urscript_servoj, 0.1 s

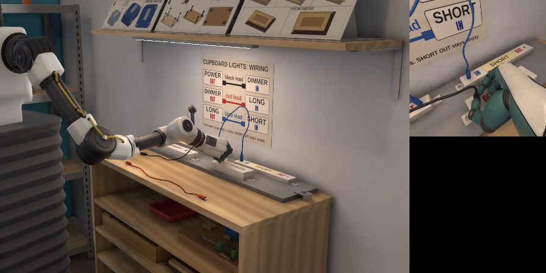R joints 4 36 86 7 -40 92, 535 -506 65, 64 26 -72, 40 -91 3, 3, tips 19 33 107, 18 56 109, 7 45 62, -10 43 56, -22 42 51. Torso joints 438. Base. Camera -927 -1509 568, 78 57 -24, 59 -81 0
servoj([0.0708, 0.6315, 1.4932, 0.1263, -0.6972, 1.6039])
rq_move(248)
set_thumb([0.019, 0.033, 0.107])
set_index([0.018, 0.056, 0.109])
set_middle([0.007, 0.045, 0.062])
set_ring([-0.010, 0.043, 0.056])
set_little([-0.022, 0.042, 0.051])
set_torso([0.438])
set_base([0.000, 0.000, 0.0000])

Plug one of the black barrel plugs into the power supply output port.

servoj([0.0701, 0.6272, 1.4871, 0.1253, -0.6942, 1.6031])
rq_move(255)
set_thumb([0.018, 0.045, 0.099])
set_index([0.022, 0.040, 0.098])
set_ring([-0.010, 0.044, 0.056])
